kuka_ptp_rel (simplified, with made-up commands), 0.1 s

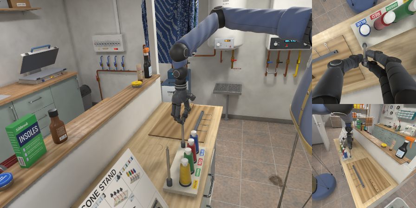R joints 99 44 -113 119 -73 -2 100, 643 -225 1055, -1 0 -100, 44 90 0, 0, tips 0 -12 176, 15 14 177, -15 4 175. Torso joints 890. Base. Camera 376 784 1600, 35 -85 -39, -94 -35 -7

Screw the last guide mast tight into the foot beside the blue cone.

PTP_REL {A1 -0.24, A2 0.05, A3 0.43, A4 0.27, A5 -0.53, A6 -0.50, A7 10.55}
